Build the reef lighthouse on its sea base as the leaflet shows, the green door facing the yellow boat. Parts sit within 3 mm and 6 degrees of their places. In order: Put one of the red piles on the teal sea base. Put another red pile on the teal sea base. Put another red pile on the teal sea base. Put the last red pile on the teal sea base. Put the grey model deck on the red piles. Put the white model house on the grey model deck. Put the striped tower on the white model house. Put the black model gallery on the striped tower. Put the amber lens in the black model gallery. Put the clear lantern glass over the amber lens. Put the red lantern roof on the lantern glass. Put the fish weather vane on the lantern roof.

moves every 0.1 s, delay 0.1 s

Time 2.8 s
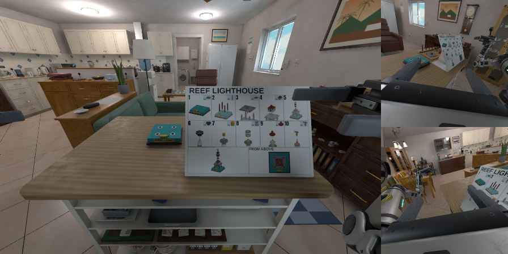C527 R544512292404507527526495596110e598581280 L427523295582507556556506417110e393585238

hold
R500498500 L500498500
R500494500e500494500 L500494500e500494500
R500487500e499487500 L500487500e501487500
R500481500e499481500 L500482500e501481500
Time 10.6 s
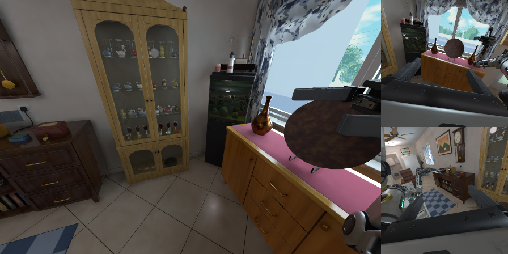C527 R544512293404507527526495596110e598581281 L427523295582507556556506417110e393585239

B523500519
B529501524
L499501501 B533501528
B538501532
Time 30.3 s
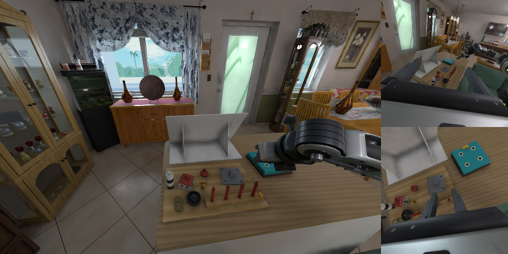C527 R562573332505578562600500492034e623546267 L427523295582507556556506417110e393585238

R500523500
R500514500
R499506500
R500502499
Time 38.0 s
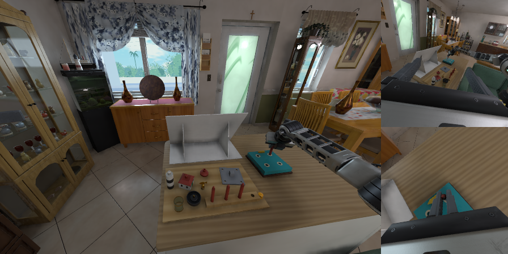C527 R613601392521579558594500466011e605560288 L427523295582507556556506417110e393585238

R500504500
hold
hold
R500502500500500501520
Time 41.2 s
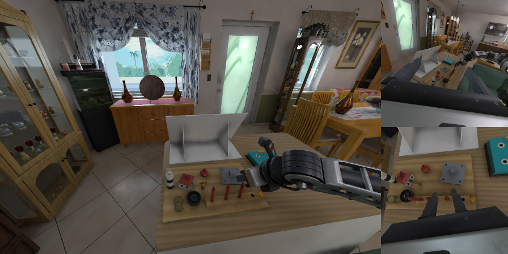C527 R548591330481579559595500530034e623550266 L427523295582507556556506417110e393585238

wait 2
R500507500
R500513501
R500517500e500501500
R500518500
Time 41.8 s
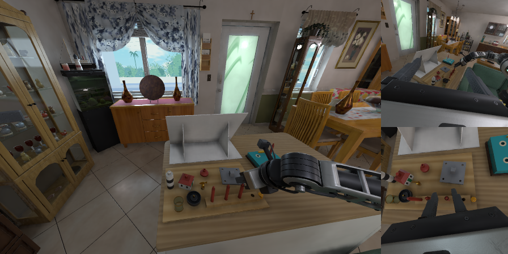C527 R548594330481579559595500530034e623551266 L427523295582507556556506417110e393585238

R501518500
R500518500
R500514500
R500509500
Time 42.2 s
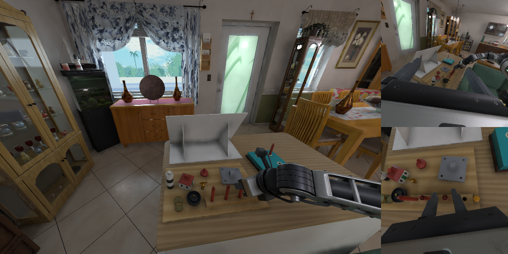C527 R548601331481579559595500530034e623552265 L427523295582507556556506417110e393585238

R500504500
hold
hold
R500500500500500500467
hold
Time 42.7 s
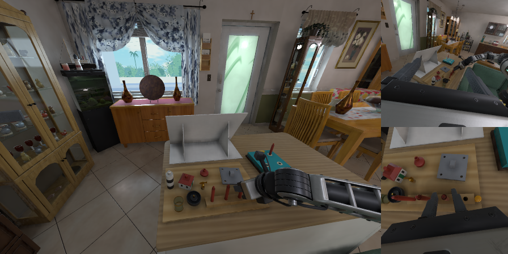C527 R548604331481579559595500530034e622553265 L427523295582507556556506417110e393585238

hold
hold
hold
hold
R500493500
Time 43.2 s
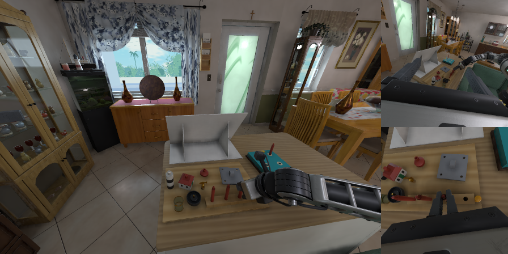C527 R548604331481579559595500530011e622553265 L427523295582507556556506417110e393585238

R500485500
R501481501
R502482503
R505484507500501500500
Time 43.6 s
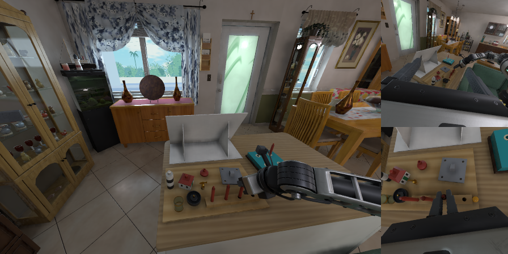C527 R548598331481579559595500530011e623552265 L427523295582507556556506417110e393585238

R509487512500503500500
R516492520500504500500
R523495529500505500500
R528496536500507500500
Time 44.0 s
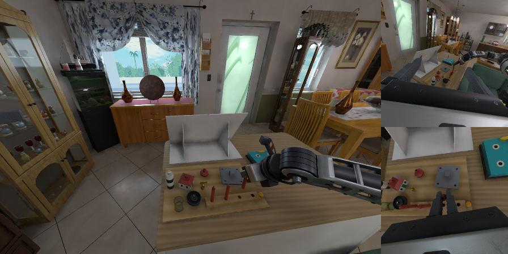C527 R554593338484579559597500526011e623550266 L427523295582507556556506417110e393585238

R531496539500508500500
R532496540501508500500
R533495541501508500500
R532496541500508500500
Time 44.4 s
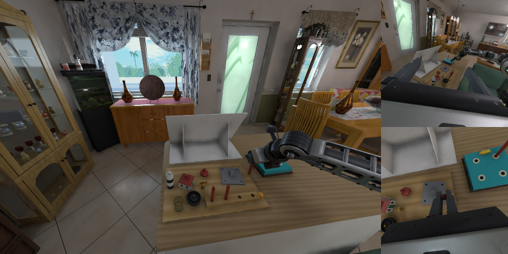C527 R566591352490579561599500516011e622550268 L427523295582507556556506417110e393585238

R532496541500508499500
R533496540501508499500
R533495540501508500500
R532496539501508500500
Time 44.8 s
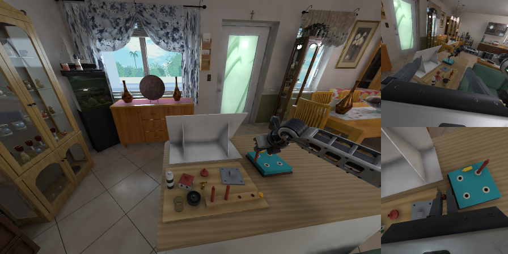C527 R580590370497579561600500505011e618554274 L427523295582507556556506417110e393585238

R529498537500508499500
R524505530500506499500
R518511522501504499500
R510513512501503499500
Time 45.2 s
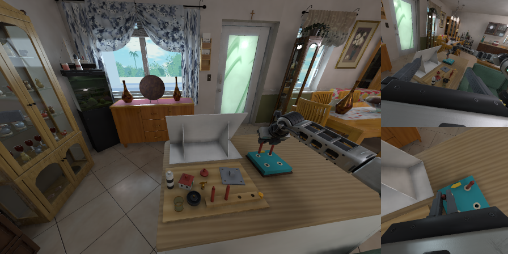C527 R593590387504579561600500493011e611557284 L427523295582507556556505417110e393585238

R503511504
R500506501
R500502500
hold
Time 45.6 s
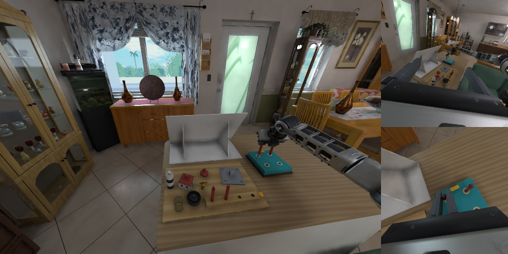C527 R595594389506579561600500491011e608558285 L427523295582507556556506417110e393585238

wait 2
R500501500
R500503501
R499504501500500501500
R499504501
R499504501
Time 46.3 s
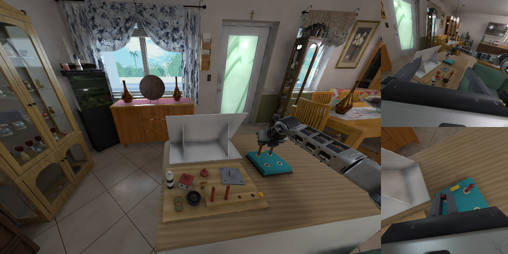C527 R595595389505579561600500491011e608559285 L427523295582507556556506417110e393585238

R500505500
R500506500
R500506500
R500506500
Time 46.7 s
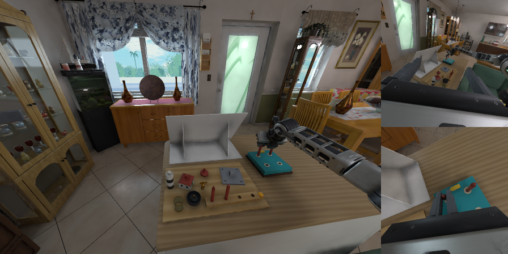C527 R595597389505579561600500491011e608560285 L427523295582507556556506417110e393585238

R500506500
R500505500
R500505500
R500506500
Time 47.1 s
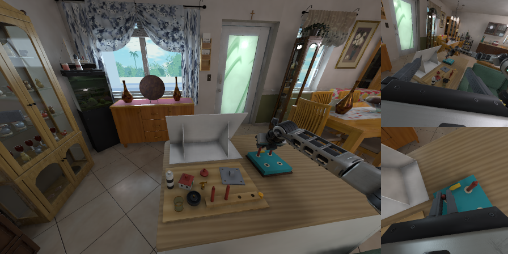C527 R595599389505579561600500491011e608560285 L427523295582507556556506417110e393585238

R500506500
R500506500
R500505500
R500504500
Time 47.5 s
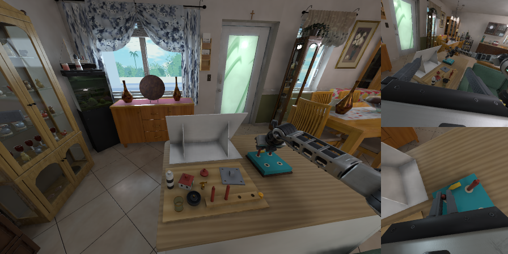C527 R595602389505579561600500491011e607561285 L427523295582507556556506417110e393585238

hold
R500504500
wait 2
R500502500499500500520
R500499500
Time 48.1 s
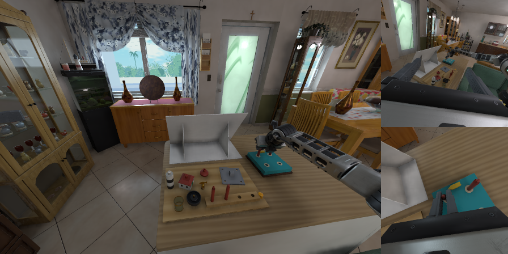C527 R595602389505578562600500491011e608561285 L427523295582507556556506417110e393585238

R500490500
R500478500
R500472500
R498471498500499500503
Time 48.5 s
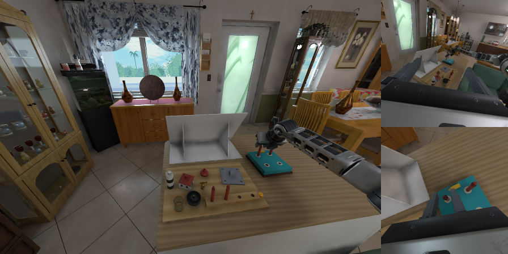C527 R595596389505579561600500491031e608560285 L427523295582507556556506417110e393585238

R492474492500497500500
R484480484500495500500
R473489473500492500500
R465497465500489500500e517492481
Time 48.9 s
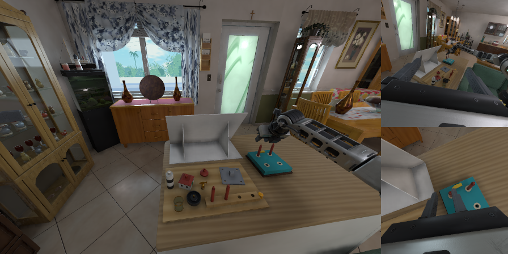C527 R590586384502579562600500497034e611556284 L427523295582507556556506417110e393585238

R461499462500488500500
R460500461500488500500
R460500460499487501500
R460499460499487501500
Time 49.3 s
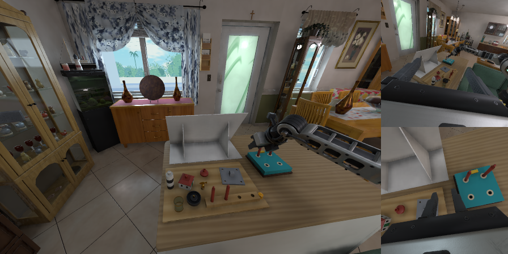C527 R573586368491579561599500515034e617554276 L427523295582507556556506417110e393585238

R460499460500487500500
R460499460500487500500
R460500460499487500500
R460499460499488501500
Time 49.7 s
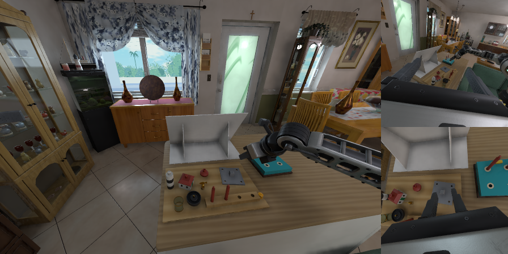C527 R556585350480578559594500533034e620551271 L427523295582507556556506417110e393585238

R460500460499488501500
R462501462500488500500
R469506469500490500500
R477512477499492500500
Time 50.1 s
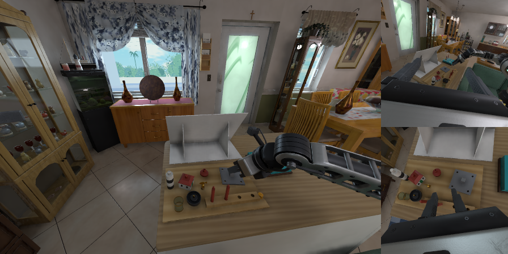C527 R539585333470578554587500549034e620553272 L427523295582507556556506417110e393585238

R487514487
R495512495
R499507498500499501500
hold
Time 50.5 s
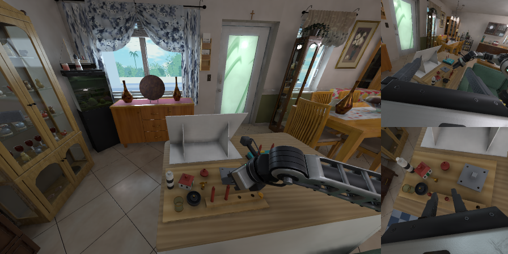C527 R534590329467579552585500553034e618557272 L427523295582507556556506417110e393585238

R500500500500500500500
hold
hold
hold
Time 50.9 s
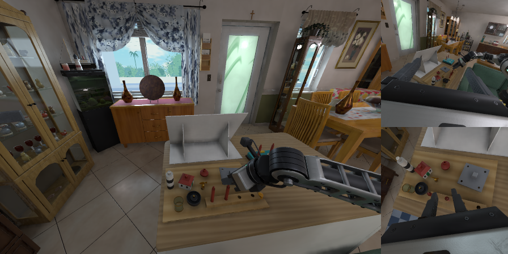C527 R534591328467579552584500554034e618556272 L427523295582507556556506417110e393585238

R500506500
R500513501
R500518501
R500519500
